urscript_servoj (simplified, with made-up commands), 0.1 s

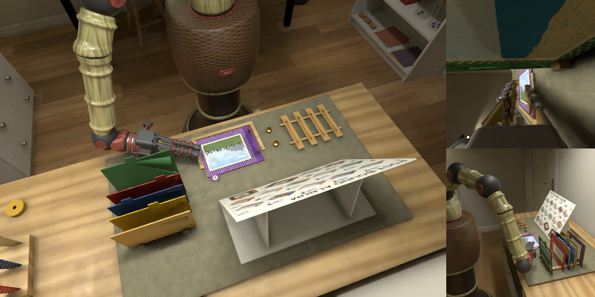R joints 50 60 31 67 61 88 -76, 530 -215 54, 37 90 -21, 0 -22 -98, 20. Torso joints 287. Base. Camera 1005 -221 831, -51 11 -85, 28 96 -4
servoj([0.8664, 1.0430, 0.5493, 1.1734, 1.0562, 1.5415, -1.3290])
rq_move(216)
set_torso([0.287])
set_base([0.000, 0.000, 0.0000])

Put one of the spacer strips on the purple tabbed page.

servoj([0.8416, 0.9074, 0.5771, 1.2675, 1.0106, 1.4083, -1.3333])
set_base([0.000, 0.000, -0.0001])
